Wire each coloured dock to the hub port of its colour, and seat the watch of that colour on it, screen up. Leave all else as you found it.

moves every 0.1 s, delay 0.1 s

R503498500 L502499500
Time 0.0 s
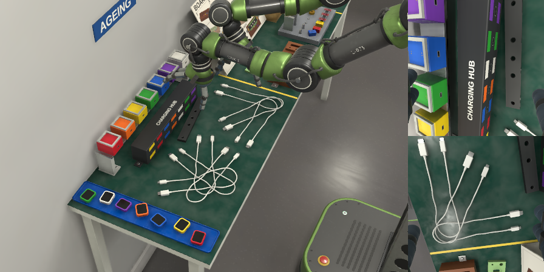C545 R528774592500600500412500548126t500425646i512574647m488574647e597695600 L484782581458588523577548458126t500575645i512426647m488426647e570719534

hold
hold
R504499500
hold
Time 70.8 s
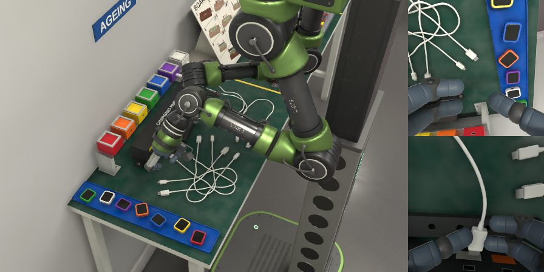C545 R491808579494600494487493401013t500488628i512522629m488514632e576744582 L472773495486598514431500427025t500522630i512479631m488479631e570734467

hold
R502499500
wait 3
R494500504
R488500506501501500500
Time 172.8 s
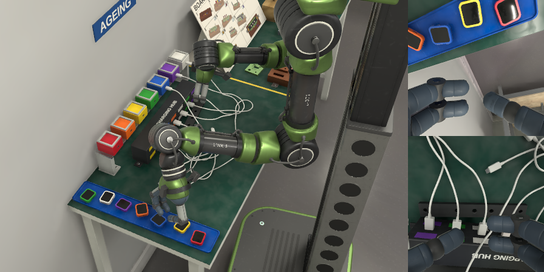C545 R501787588489599499481497402023t500479629i512519630m488519630e589744593 L474782460471595488568512428014t500516629i512485631m488486630e565743487

R547484566502497497500 L497503531518464524500
R545484564502496499500 L498503527521464520500
R543485562502496500500 L499503524523463516500
R540486556502497500500 L500502522525462512500
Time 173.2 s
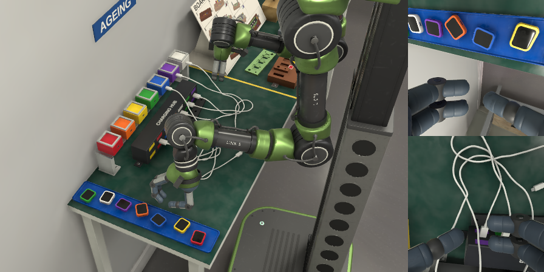C545 R518781612492600499485498401023t500479629i512519630m488519630e605741591 L473783471449585490584547471014t500516629i512485631m488486630e571742487

R535488549502498500500 L501502521526462508500
R524492534 L502501521526462504500
R513496518 L502502521526462501500
R505499507501499500500 L502502521526462497500
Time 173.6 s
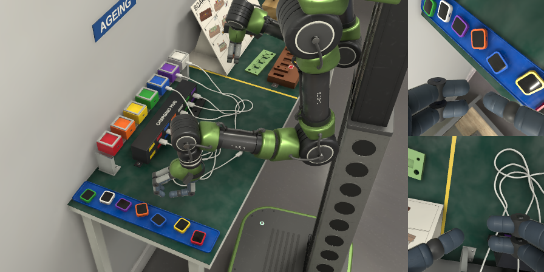C545 R527778625492600500487499401023t500479629i512519630m488519630e611740585 L473784478446584491582554517014t500516629i512485631m488486630e573742488

L501502522526462494500
L501502524525463490500
L502502526524464486500
L503502529522465481500
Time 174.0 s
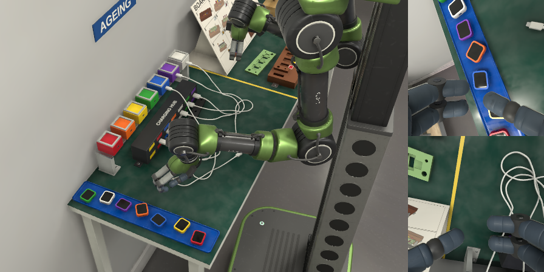C545 R528777626492600501488500401023t500479629i512519630m488519630e611740584 L473785485456590494567537564014t500516629i512485631m488486630e570742488

L503502532520466476500
L503503538514468471500
L502504543509470468500
L503504545506468474500
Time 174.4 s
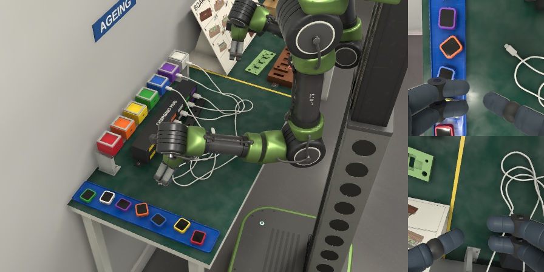C545 R528778626492600501488500401023t500479629i512519630m488519630e611740584 L475786497483599502542506591014t500516629i512485631m488486630e559743486

R500499500 L505504545504463484500
L507504545503457493500
L508505545502454498500
L508509544501453501500
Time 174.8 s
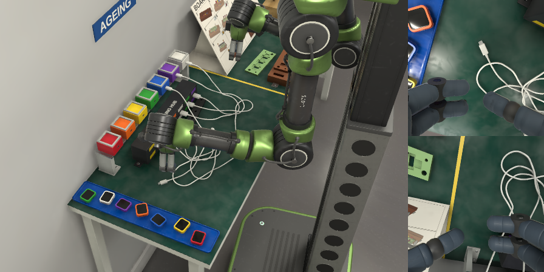C545 R527777626492600501488500401023t500479629i512519630m488519630e611740584 L476788512502600503500497600014t500516629i512485631m488486630e561743485

L507516542501454502500
L505528534501454503500
L503540524501456503500
L502546513500463503500
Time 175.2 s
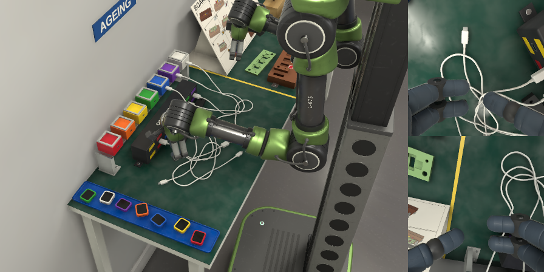C545 R528777626492600501488500401023t500479629i512519630m488519630e611740584 L478794525500600504449496586014t500516629i512485631m488486630e569742481

L501544505500472503500
L502531501500484502500
L501516499
L501505499
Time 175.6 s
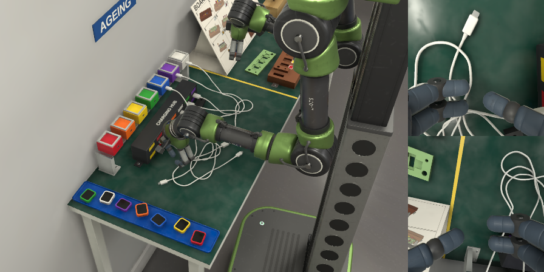C545 R528777626492600501488500401023t500479629i512519630m488519630e611740584 L478807528497600503426495567014t500516629i512485631m488486630e571742478

L501501499500499501500
hold
hold
hold
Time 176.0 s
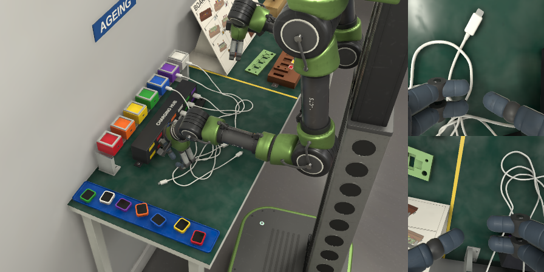C545 R528777626492600501488500401023t500479629i512519630m488519630e611740584 L478808528496600504425495566014t500516629i512485631m488486630e571742478

hold
hold
R500500499 L500500499
hold
hold
R500500500
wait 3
L501510497500495500500
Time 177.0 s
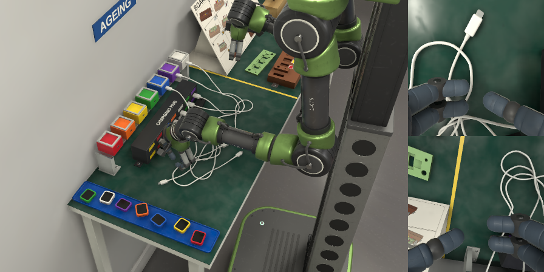C545 R527778626492600501488500401023t500479629i512519630m488519630e611740585 L478808527496600503425495566014t500516629i512485631m488486630e571742478

L501519495500492500500
L501523495500492500500
L501519497500495500500
L500513499
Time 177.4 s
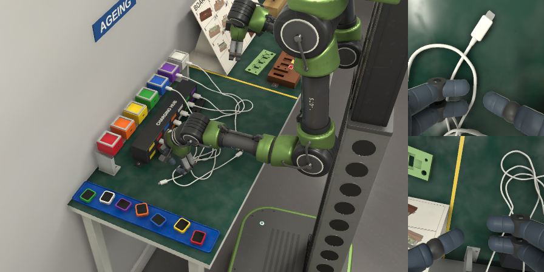C545 R527778626492600501488500401023t500479629i512519630m488519630e611740585 L478815526496600503420495560014t500516629i512485631m488486630e571742478

L500509499
hold
hold
hold
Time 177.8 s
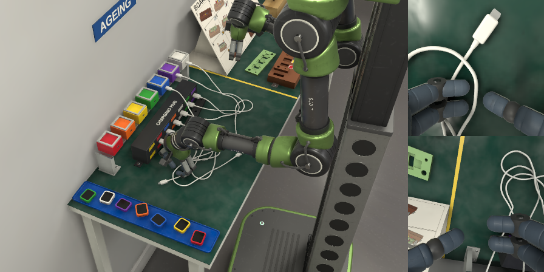C545 R527778626492600501488500401023t500479629i512519630m488519630e611740585 L478817526496600503420495559014t500516629i512485631m488486630e570742478

Lt500495500i500505500m500504501
hold
Lt500495500i500505500m500505500
Lt500495500i500505500m500505500
Lt500495500i500505500m500505500
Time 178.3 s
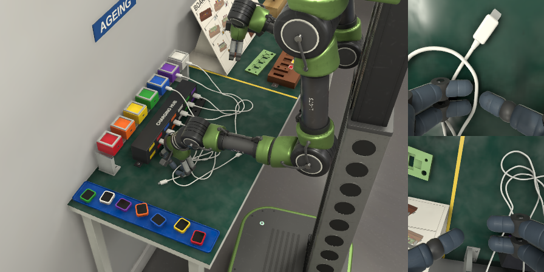C545 R527778626492600501488500401023t500479629i512519630m488519630e611740585 L478817526496600503420495560005t500511629i512489631m488490631e570742478

Lt500495500i500505500m500505500
Lt500495500i500506500m500505500
Lt500494499i500506499m500506499
Lt500499499i500506499m500506499
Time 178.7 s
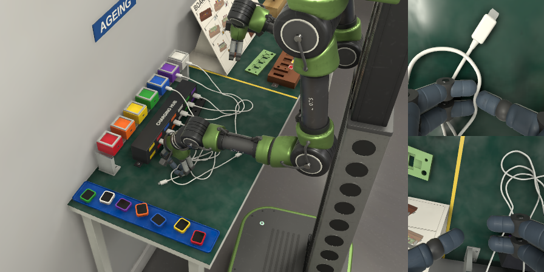C545 R527778626492600501488500401023t500479629i512519630m488519630e611740585 L478816526496600503420495560000t500508631i512493632m488493632e570742478

Lt500498498i500502498m500502498
Lt500495497i500504497m500504497
Lt500492496i500505497m500504497
Li500505497m500505497
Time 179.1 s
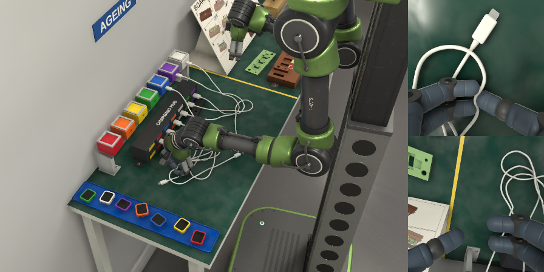C545 R527778626492600501488500401023t500479629i512519630m488519630e611740585 L478817526496600503420495560000t500508630i512495631m488495631e570742478

hold
hold
hold
L499496497
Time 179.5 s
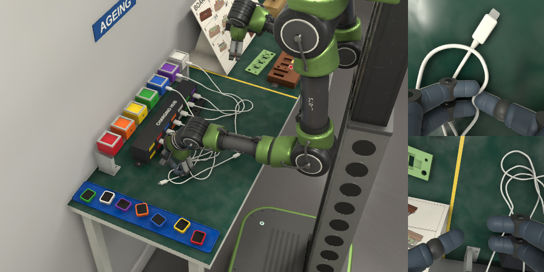C545 R527778626492600501488500401023t500479629i512519630m488519630e611740585 L478817526496600503420495560000t500507630i512495631m488495631e570742478

L497493494499499499500
L494491490499498499500
L492491487499496499500
L490493482499494499500
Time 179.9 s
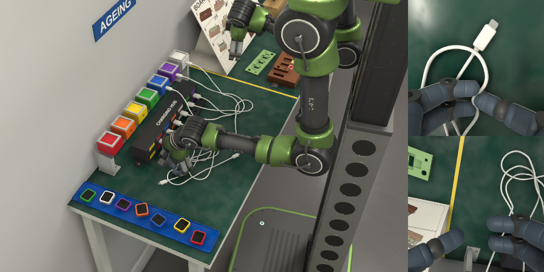C545 R527778626492600501488500401023t500479629i512519630m488519630e611740585 L476814523497600502419496558000t500507630i512495631m488495631e570742479

L489495477499492499500
L488497474499491499500
L488498472499490499500
L489499473499489499500
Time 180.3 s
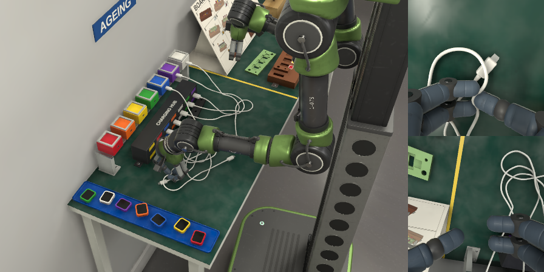C545 R527778626492600501488500401023t500479629i512519630m488519630e611740585 L472813515498600501413498550000t500507630i512495631m488495631e570742481

L490499473499489499500
L492499474499489499500
L493499476499490499500
L496499483499493499500
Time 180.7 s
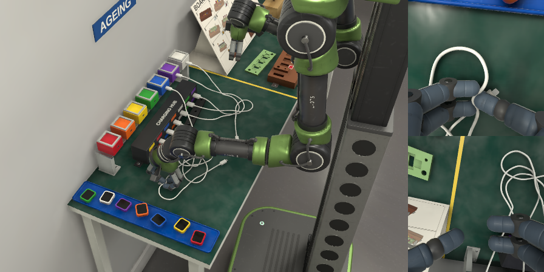C545 R527778626492600501488500401023t500479629i512519630m488519630e611740585 L469813507499600500408499539000t500507630i512495631m488495631e569742483

hold
hold
L501500499
hold
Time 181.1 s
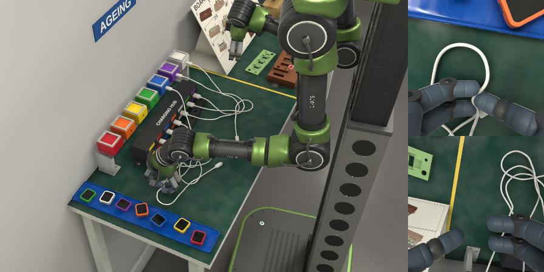C545 R527778626492600501488500401023t500479629i512519630m488519630e611740585 L469813504500600500407500536000t500506630i512495631m488495631e569743483

hold
L499498496
L497496492500502500500
L496494489
L496493488500503500500
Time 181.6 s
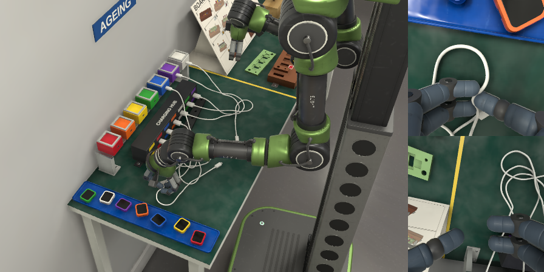C545 R527778626492600501488500401023t500479629i512519630m488519630e611740585 L468812502500600500407500537000t500506630i512495631m488495631e568743484

L496494488
L496494487500502500500
L496495487500502500500
L496495488
